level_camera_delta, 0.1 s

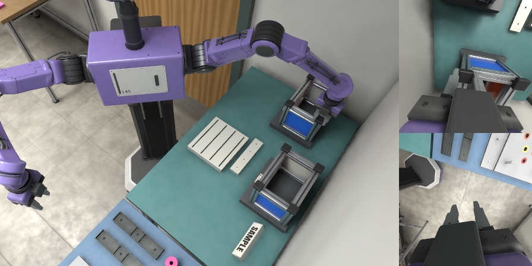R -487 941 348, 0 100 0, -20 0 -98, 38. L 506 1042 732, 0 100 0, -78 0 62, 32. Base. Camera 1239, 1 84 54, 100 -1 0

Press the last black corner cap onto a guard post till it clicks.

R499500500 L499505500500500500468 B500500500
